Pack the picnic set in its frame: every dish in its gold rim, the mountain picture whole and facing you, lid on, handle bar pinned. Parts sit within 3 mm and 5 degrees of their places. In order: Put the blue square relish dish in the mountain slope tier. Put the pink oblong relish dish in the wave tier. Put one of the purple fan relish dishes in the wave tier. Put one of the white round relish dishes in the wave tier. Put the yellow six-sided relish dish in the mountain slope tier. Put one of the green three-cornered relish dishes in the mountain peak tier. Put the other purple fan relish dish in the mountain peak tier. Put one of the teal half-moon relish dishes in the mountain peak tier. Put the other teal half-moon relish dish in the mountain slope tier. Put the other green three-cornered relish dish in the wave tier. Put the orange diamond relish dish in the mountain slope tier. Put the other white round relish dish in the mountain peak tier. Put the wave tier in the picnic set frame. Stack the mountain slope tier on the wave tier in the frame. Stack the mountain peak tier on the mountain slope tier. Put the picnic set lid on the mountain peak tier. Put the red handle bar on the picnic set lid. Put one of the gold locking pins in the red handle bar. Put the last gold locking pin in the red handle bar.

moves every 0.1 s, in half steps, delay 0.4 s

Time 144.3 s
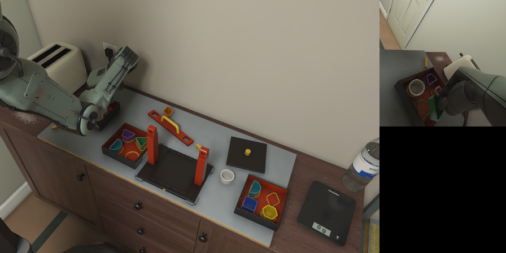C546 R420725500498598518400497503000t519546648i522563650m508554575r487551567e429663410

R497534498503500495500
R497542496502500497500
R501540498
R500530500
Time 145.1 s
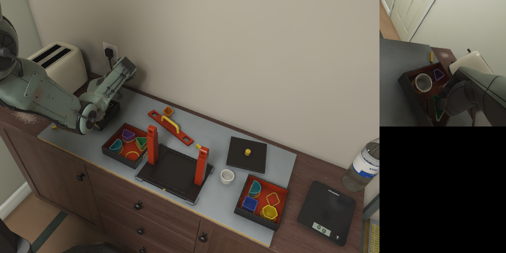C546 R419736499500598520400499503000t519546648i522563650m508554575r487551567e428663410

Rt501506498i501495498
Rt501500500i500499500
Rt500499500i500501500
hold
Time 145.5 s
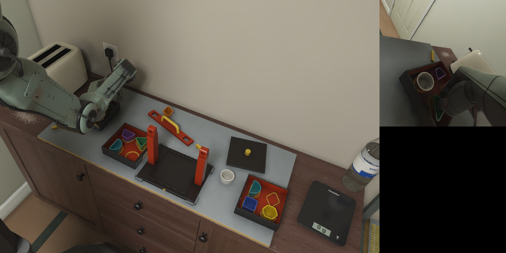C546 R419737499500598520400500503000t519546648i522563650m508554575r487551567e428663411

Rt500499500i500501500
Ri500501500
Rt500495500i499506500m500500501r500500501
Rt500494500i499507500m500500502r500498506
Rt500496500m500498508
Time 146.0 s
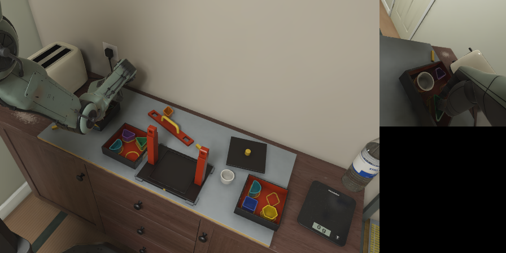C546 R419737499500598520400500503000t519544648i522564650m508554575r487551567e428663410

Rm500499505r500499506
Rt501501500m500499508r500499507
Rm500500506
Rm500500506r500499504
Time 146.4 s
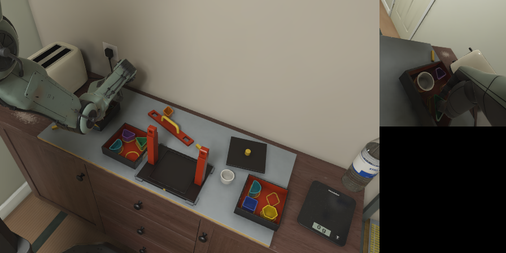C546 R419737499500598520400500503003t519540648i521570650m508554577r487550571e428663411

hold
Rm500500502r500500501
R500488500t500497500i500504499
R500466500
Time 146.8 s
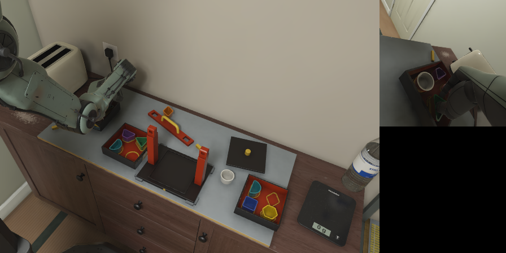C546 R419737499500598520400500503003t520540648i521572650m508552586r487549578e428663411

R516450500500504500500
R545448502503512499500
R572460502504520500500
R595478503506526501500
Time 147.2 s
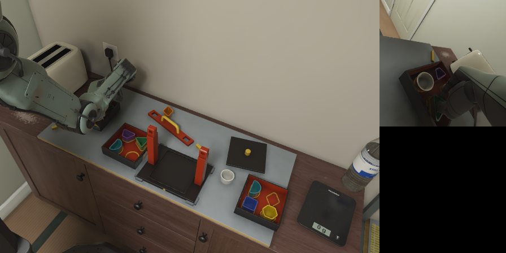C546 R419735499500598520400500503005t520539648i521573650m508552589r487548580e428663410

R605492504508528502500
R607498505507530499500
R607500505507530499500
R605500504508530498500
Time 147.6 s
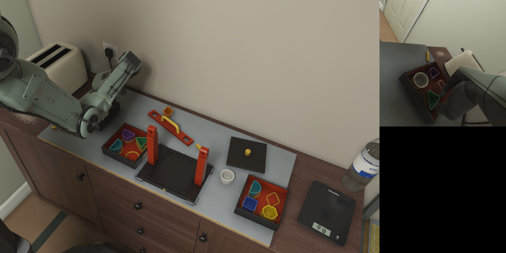C546 R431725500503597523401499514008t520537648i521576649m508552589r487548580e432665406

R606500502508530498500
R606502502506530497500
R605506504506530497500
R602514507507530495500
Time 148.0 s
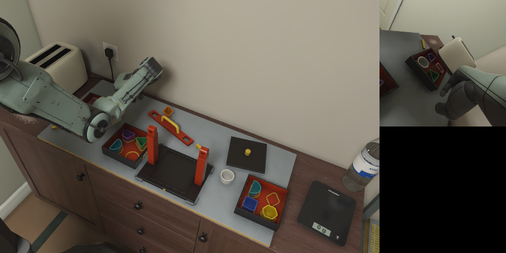C546 R455724501507596527407497536008t520537648i521576649m508552589r487548580e440664404

R580526504506524497500
R546536503504514497500
R518534501502506497500
R502518501
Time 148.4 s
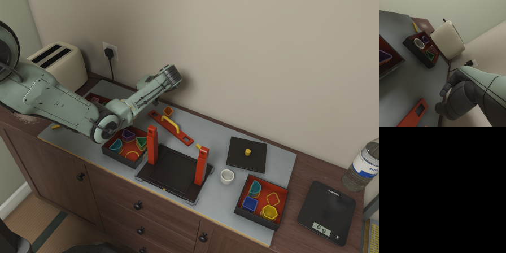C546 R476725502514595529416496554008t520537648i521576649m508552589r487548580e446662404

hold
hold
hold
R500500500
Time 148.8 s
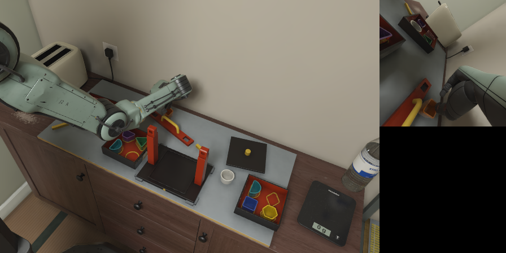C546 R488732502519593530423495564008t520537648i521576649m508552589r487548580e451660405

R500502500t500501500
R500514500t500505501i500498501
R500526500
R500528500t500505500i500497500
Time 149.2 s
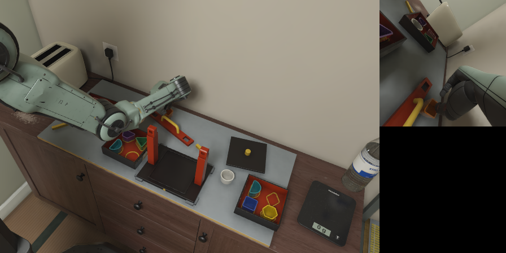C546 R488732503520593530423495564008t520537648i521576649m508552589r487548580e450660404

R500524500t500506500i500494500
R499516497t500506500
Rt500505500i501495500
R500502500t500505500i501494500
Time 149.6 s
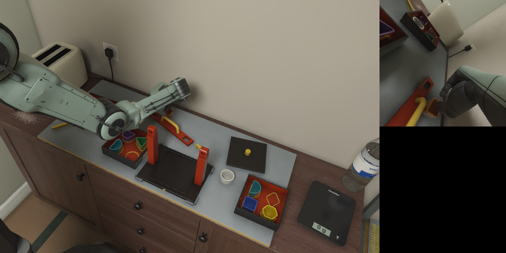C546 R488736503520593530423495564003t520541649i521574650m508552589r487548580e451659406

Rt500504499i501494500
Ri500498499
Rt501507497i501494497m500500499r500500499
R498498499t501512496i501490496m500500496r500500496
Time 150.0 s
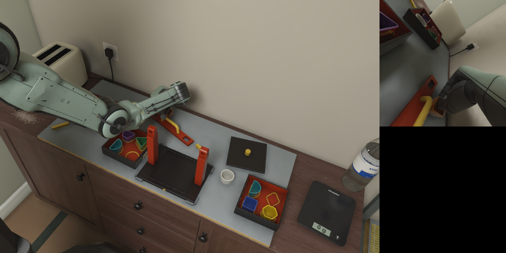C546 R488739502520593530423495564000t520547649i522568650m508552589r487548580e452659406

R501480498t501514495i502487495
R507464492m500500496r500500496
R530452471499504502500m500500496r500500497
R556450449499506502500m500500496r500500497
